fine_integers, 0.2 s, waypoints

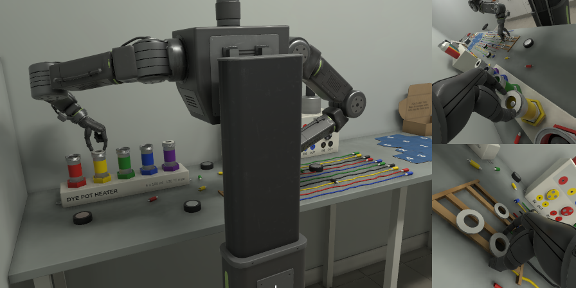R 179 -192 15, 0 0 -100, 100 -4 0, 34, tips 13 7 104, 13 72 105, 5 36 62, -8 34 55, -18 33 50. L 497 322 187, 0 0 -100, 31 95 0, 19, tips 12 -17 105, 12 -61 106, 6 -36 62, -8 -34 55, -18 -33 50. Base. Camera -825 452 528, 88 -40 -27, -43 -90 -4
17936,-19198,1487,22669,21726,6,3415,1282,711,10440,1278,7152,10506,524,3619,6232,-834,3378,5528,-1796,3250,4975,49669,32235,18717,4926,31014,26,1945,1219,-1669,10490,1238,-6126,10554,557,-3621,6203,-805,-3401,5521,-1797,-3285,4987,0,0,0

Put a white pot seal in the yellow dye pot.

17942,-19210,1493,22669,21726,5,3395,1279,739,10439,1281,7168,10506,525,3620,6242,-839,3377,5538,-1739,3260,4892,49648,32236,18782,4920,31022,18,1496,1219,-2069,10490,1230,-5745,10557,556,-3671,6187,-805,-3402,5535,-1783,-3286,4991,-5,-3,0
